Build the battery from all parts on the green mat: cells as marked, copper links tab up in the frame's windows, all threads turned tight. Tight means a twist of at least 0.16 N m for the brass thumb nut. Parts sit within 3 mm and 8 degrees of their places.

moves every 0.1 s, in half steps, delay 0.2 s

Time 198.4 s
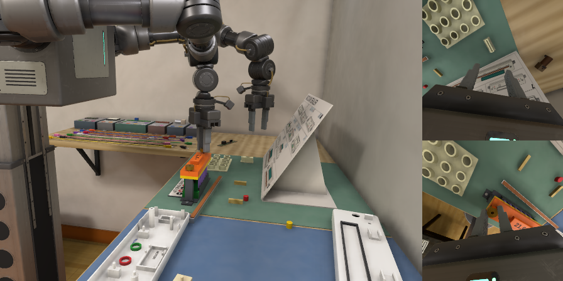C514 R499565473500600499549499413022e495472418 L548556520500600500578500563055e499466550

R500500498500634500500e500500500
R500500498500634500500e502502494
R500500498500632498500e500494498
R500500498500630498500e502502494
R500500498500632498500e500498500
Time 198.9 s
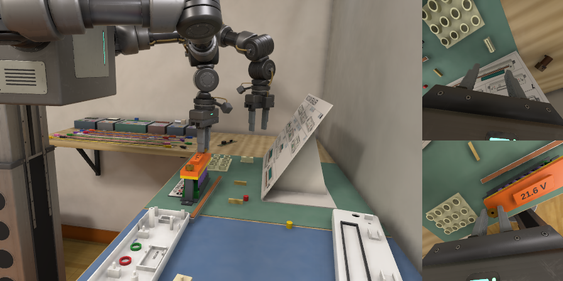C514 R499565473499600500447499415022e495472418 L548556520500600500578500563055e499466550

R500500498500632498500e502506496
R500500498500632498500e500498500
R500500498500632498500e500504500
R500500498500632498500e500492498
R500500498500632498500e500502500
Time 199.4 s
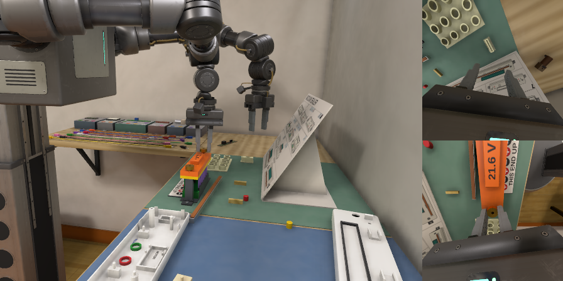C514 R499565473499600500400499506022e495473417 L548556520500600500578500563055e499466550

R500500498500628500500
R500500498500612500500
R500500498500588500500e500508500
R500500498500554500500
hold
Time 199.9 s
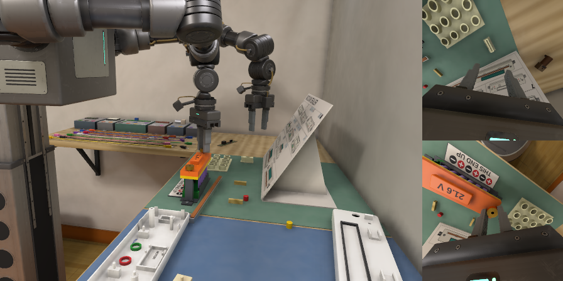C514 R499565473500600501451499587022e496475416 L548556520500600500578500563055e499466550

hold
hold
R500500498498500500510
R500500498498500500509
hold
hold
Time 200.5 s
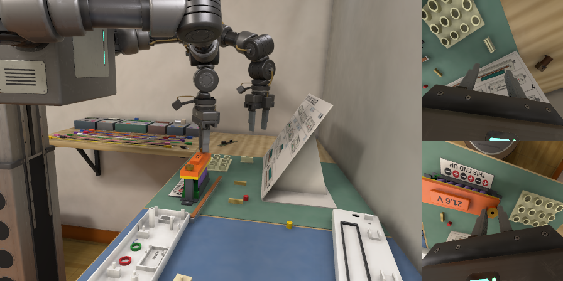C514 R499565473500600501467499594023e496475416 L548556520500600500578500563055e499466550

R500500500500496500500
R500500500500472500500
R498500500500442500500
R498500500500408498500
R498500500500388498500e494468510
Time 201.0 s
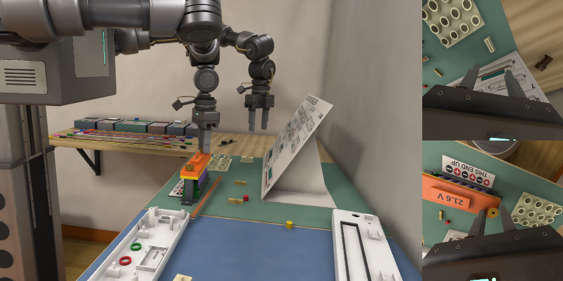C514 R499565473500600500452500587031e496474417 L548556520500600500578500563055e499466550

R500500500500376500500
R500500500498372500500
R500500500500372500500e491466516
R500500500500372500500
R500498500500372500500
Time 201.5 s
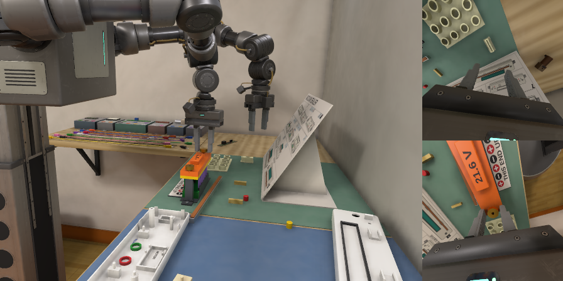C514 R499565473500600500402500520031e495468419 L548556520500600500578500563055e499466550

R500498500500372500500
R500500500500372500500e496486504
R500500500500372500500e498496504
R498500500500372500500e500498500
R500500500500370500500e500500500
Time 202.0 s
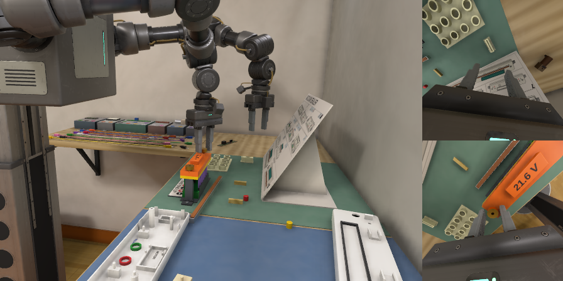C514 R499565473500600500441500419031e493461422 L548556520500600500578500563055e499466550

R500500500500370500500e500500500
R500500500500372500500e502504496
R498498500500372500500
R498500500500372500500e500500500
R500500500500372500500e500500500
